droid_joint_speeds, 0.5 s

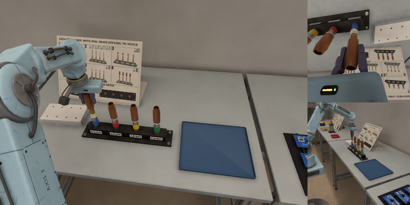R joints -28 33 -22 86 -7 74 -18, 594 130 185, 1 1 -100, 0 100 1, 27. Torso joints 505. Base. Camera 48 -173 717, 71 6 -70, 6 -100 -3

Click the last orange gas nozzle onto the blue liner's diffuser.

[0.02, 0.07, 0.03, 0.11, 0.11, -0.22, 0.04, 0.99, 0.000, 0.000, 0.000, 0.000]
